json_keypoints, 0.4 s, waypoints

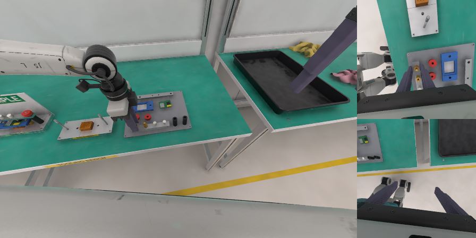R 360 -300 285, 0 0 -100, 0 -100 0, 128. L 398 198 39, 0 0 -100, 98 22 0, 28. Base. Camera 143 4 444, 59 4 -81, 6 -100 0
{"right": {"points": [360.3, -299.7, 405.4, 360.3, -225.7, 285.5, 360.3, -373.7, 285.4]}, "left": {"points": [397.8, 197.9, 158.9, 421.0, 203.1, 38.9, 374.5, 192.5, 38.9]}, "base": [0.0, 0.0, 0.000]}

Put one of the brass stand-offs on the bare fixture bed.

{"right": {"points": [360.2, -299.6, 405.5, 360.2, -225.6, 285.5, 360.2, -373.6, 285.4]}, "left": {"points": [397.4, 198.1, 152.2, 407.2, 200.2, 32.2, 387.7, 195.8, 32.2]}}
